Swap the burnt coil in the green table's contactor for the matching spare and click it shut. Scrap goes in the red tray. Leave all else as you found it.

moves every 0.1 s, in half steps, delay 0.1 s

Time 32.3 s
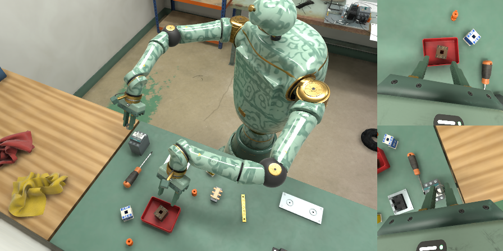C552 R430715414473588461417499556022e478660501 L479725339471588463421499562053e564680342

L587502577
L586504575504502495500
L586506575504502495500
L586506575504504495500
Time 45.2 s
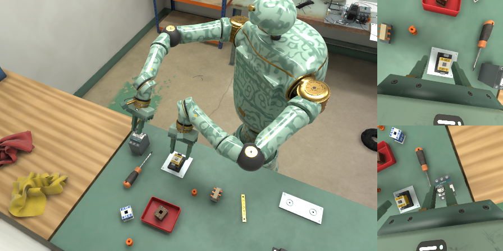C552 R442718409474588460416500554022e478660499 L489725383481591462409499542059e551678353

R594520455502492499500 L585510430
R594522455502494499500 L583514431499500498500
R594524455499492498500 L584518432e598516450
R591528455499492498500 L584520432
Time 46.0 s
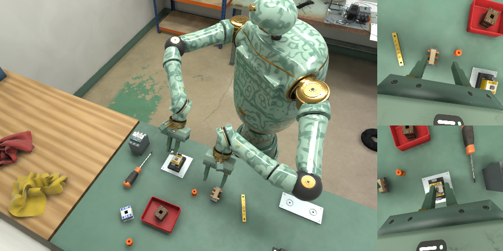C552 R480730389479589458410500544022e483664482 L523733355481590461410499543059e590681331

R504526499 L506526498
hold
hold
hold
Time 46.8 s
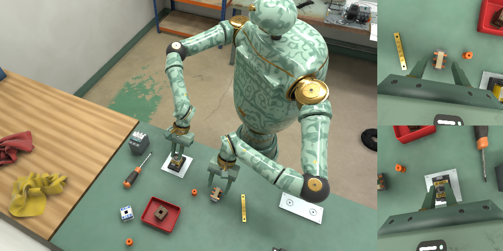C552 R482735388481589457409501542022e484668481 L526739353481590461410500543059e594683331

R501508502 L501554502
R501512502 L501542502
R501512502 L501522502
R501510502 L501506502
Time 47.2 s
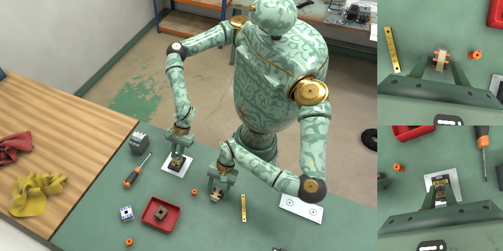C552 R483737388481589458409500542022e484669481 L526749353481590461410500543059e594688332

R501508502
hold
R503500500502500499500
hold
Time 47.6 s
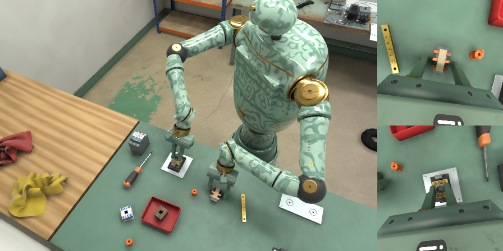C552 R482739388480589458409500542022e485670480 L526750353481590461410500543059e594688333

hold
R501498502500500500540 L500498500500500500460
R501498502500500500540 L501500502500500500460
R501498502500500500538 L501500502500500500460
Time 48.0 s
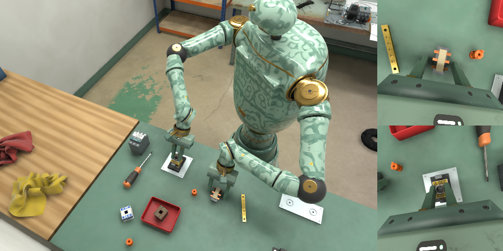C552 R482739388480589458409500542027e485669480 L526749353481590461410500543045e594688333

L501500502500500500490
R500494500 L500496500500500500490
R500472500 L500476500500500500490
R498446501 L497450502
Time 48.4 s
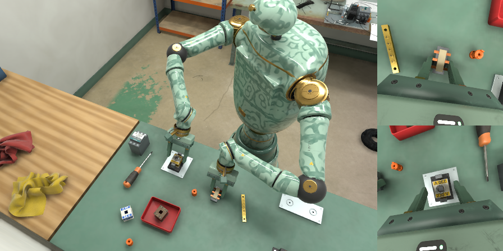C552 R483738388480589458409500542065e485669480 L526749353481590461410500543037e594688333

R486424508 L483430518
R468418514 L466422531
R440436526 L447432546
R415462538 L436448557499498498500
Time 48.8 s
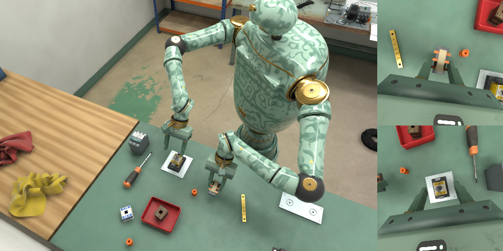C552 R479724390480589458409500542065e483661483 L522736356481590461410500543037e589684332

R402478543 L428464563
R400484544 L426472567
R401490546 L426478567
R403496545 L426482567
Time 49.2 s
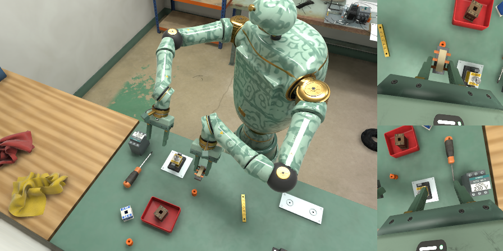C552 R460718398481589458409500542065e480659492 L508728369483590460409501542037e568680339

R406506542 L426488567
R418516538 L427496569
R447526526498500501500 L434506561500500503500
R476528511 L444516551
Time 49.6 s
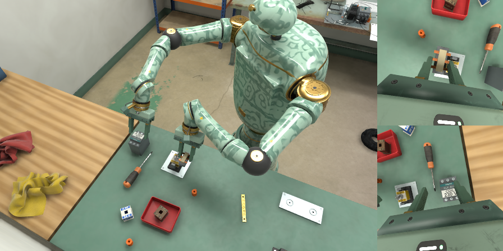C552 R440719407481589458409500542065e479662496 L491726383483590460409501542037e551678353

R494518502 L466526531
R500504500 L489530511
R503500500 L501520502
hold
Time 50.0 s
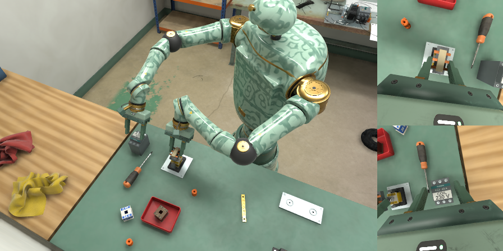C552 R437723409481589458409500542065e479665497 L483731390482590460409501542037e544681361

hold
hold
hold
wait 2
R502524499500500500521 L500500500
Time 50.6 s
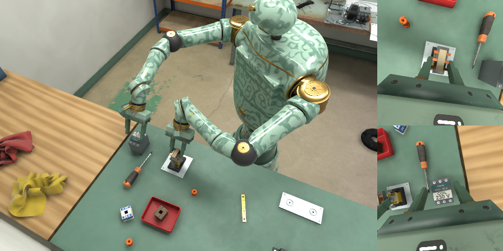C552 R437724409480589458409500542065e478665497 L483732390482590460409500542037e545682361

R502550499 L500502500
R503572500 L500508500
R501576502 L501512502
R500564500 L501514502501500502500e504518502
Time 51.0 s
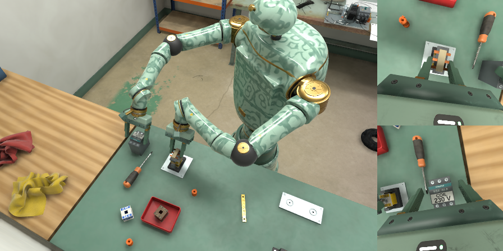C552 R437733409481589458409500542086e479670495 L483733390482590460409500542037e545683362

R502544499 L503512500
R503522500 L502508499
hold
hold
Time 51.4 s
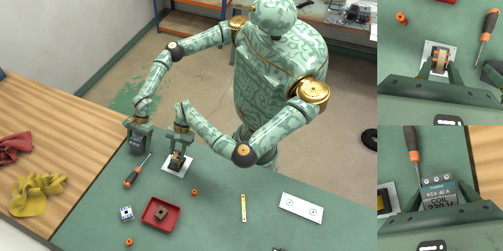C552 R437744408481589458409500542086e481676494 L483735390481590461409499542037e546685362

hold
L500498500
hold
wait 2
R500498500500500500460 L503500500500500500527
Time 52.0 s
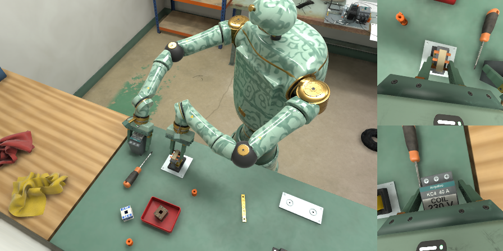C552 R437743408481589458409500542086e481676494 L483735390481590461409500542037e546685362

R500498500500500500460
R500498500500500500460
R501498502500500500460 L500498500
R501498502500500500490 L500496500
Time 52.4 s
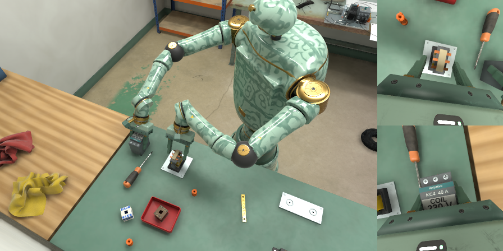C552 R437743408481589458409500542056e481676493 L483736390481590461409500542064e546685362

R501478502500502500490 L501478502
R502450499500502500490 L501454502
R511422494 L505430496
R526410488 L511414489502504499500
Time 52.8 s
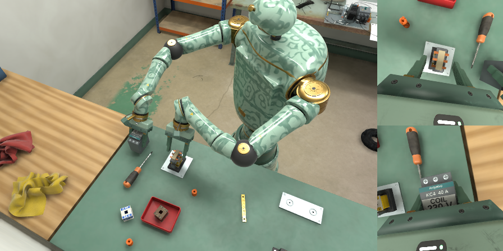C552 R437737408480589458410500543056e480673494 L483729390481590461409499542064e545682361

R552422475 L534424469502506499500
R575442463 L559446449502508499500
R590458453 L574468435502508496500
R595466449 L577478430502508496500e579494429
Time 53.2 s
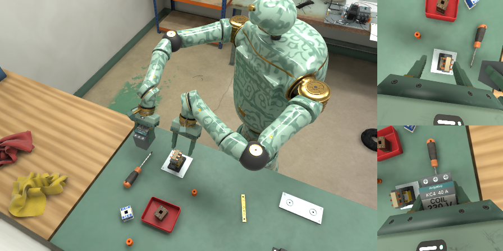C552 R449722402480589458410500543056e479664495 L492715382480590463411499546064e550672352

R596474451 L579482429500506497500
R597478453 L579486429502506499500
R593484453 L580490430502506499500
R587492456 L580494430502506496500
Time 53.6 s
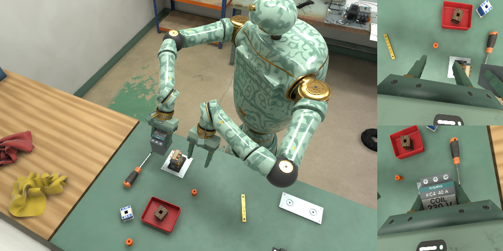C552 R469717392480589458410500543056e481658488 L508712368478591465414499551064e568671338

R564506468 L577500430502506496500
R539518482 L575506434502508496500
R517516492 L559514449500508497500
R506506498 L538522468502508499500
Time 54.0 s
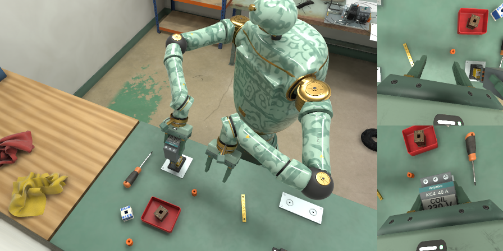C552 R481719386480589458410500543056e485658480 L524712353478592467417500556064e591672329

L521518484
L508508494
hold
hold
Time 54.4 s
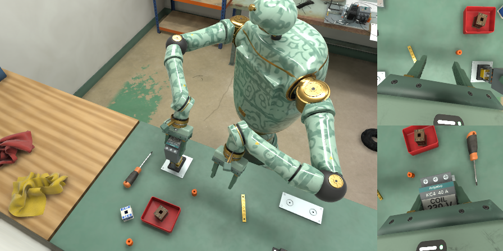C552 R481720385480589458410500543056e485659479 L528715350477592469419500558064e600673328

R501520502
R501542504
R501550504
R500542503
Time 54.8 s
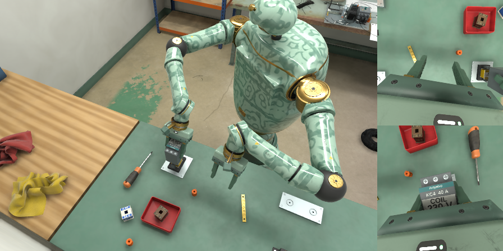C552 R481726386480589458410500543056e485661479 L528715350478592468419500558064e600673328

R501530502
R503520500
R503518500
R501520502
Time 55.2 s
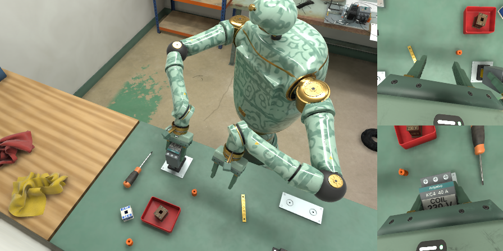C552 R481733386480589458410500543056e485667479 L528715350477592468419500558064e600673328

R501518502
R501520502
R501522502
R501524502
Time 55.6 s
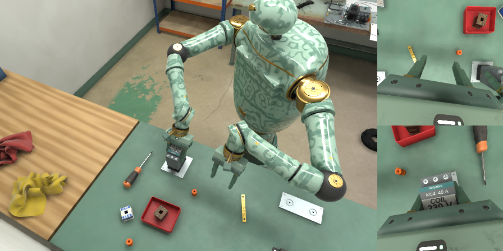C552 R481735386480588458410500543056e485668479 L528715350477592468419500558064e600673328

R501530502
R503534500
hold
R501516502
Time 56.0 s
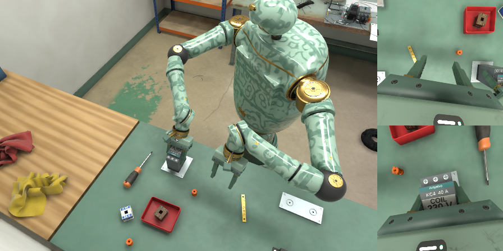C552 R481738386480588458410500543056e486670478 L528715350478592468419500558064e600673328

hold
hold
R503508500
R503500500
R503496500
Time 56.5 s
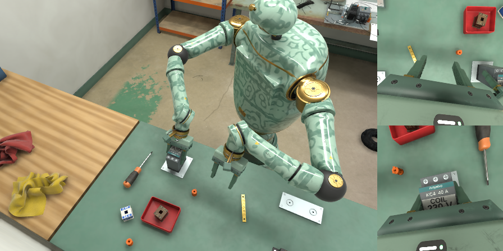C552 R481738386480588458410500543056e486670478 L528715350478592468419500558064e600673328

R501492502
hold
hold
hold
R501498502500500500500
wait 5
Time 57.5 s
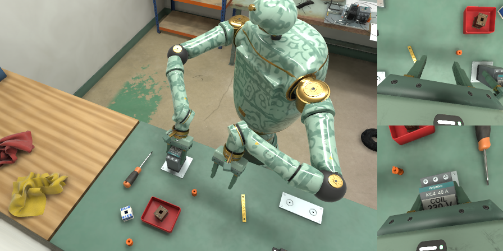C552 R481738386480589458410500543056e486670479 L528715350478592468419500558064e600673328

hold
hold
R500498500500500500524
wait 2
R501500502
R502494503
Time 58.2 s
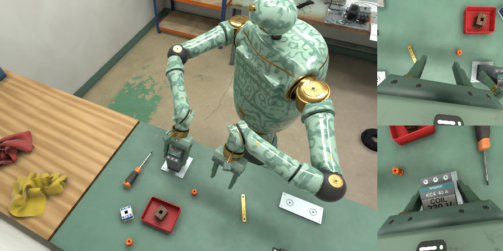C552 R481738386480588458410500543080e486670478 L528715350478592468419500558064e600673328

R504470505
R505444509
R505420514
R503410523502500499500
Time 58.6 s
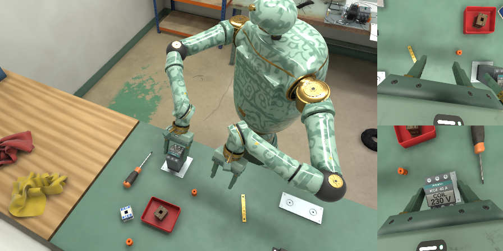C552 R482730387480588458410500543080e485666480 L528715350478592468419500558064e600673328

R495410539
R486422557504498499500
R475436570
R473450574503500498500
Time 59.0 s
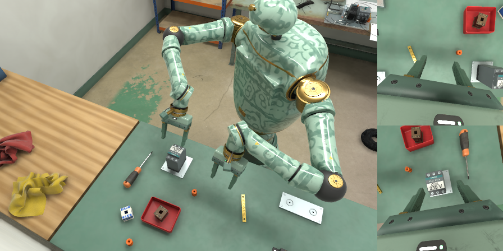C552 R480713397480589459409499542080e481654488 L528715350477592468419500558064e600673328

R478466563
R483478543
R492488522
R498496507
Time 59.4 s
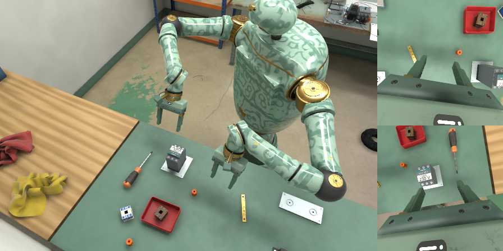C552 R475706408481589459409500542080e479649501 L528715350477592468419500558064e600673328

hold
hold
hold
hold
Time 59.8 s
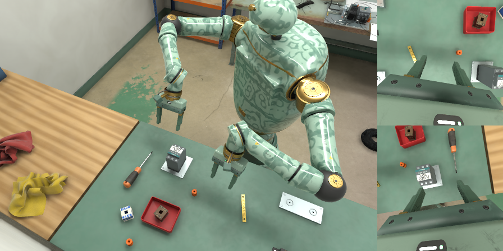C552 R475706408481590460409500542080e479649502 L528715350478592468419500558064e600673328

hold
hold
hold
hold
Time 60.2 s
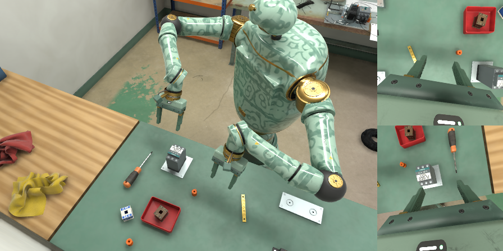C552 R475706408481590460409500542080e479649502 L528715350478592468419500558064e600673328

done
